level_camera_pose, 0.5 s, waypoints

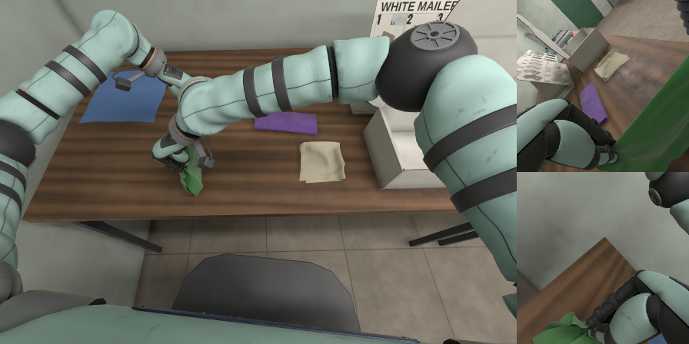R -185 435 244, 0 100 -1, -100 0 0, 0, tips 11 31 104, 17 35 103, 3 38 105. L -184 436 432, 0 100 -1, -100 0 0, 0, tips 12 -34 105, 18 -42 105, 4 -41 105. Base. Head 6 54. Camera 564, -1 88 47, 100 1 0
R454609311500600499400500500000t500500500i500500500m500500500 L454609358500600499400500500000t500500500i500500500m500500500 B500500500 E500500

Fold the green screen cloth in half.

R457610311500600500400500500000t507532483i497481487m501489492 L457611358500600500400500501000t507462477i496525484m500512492
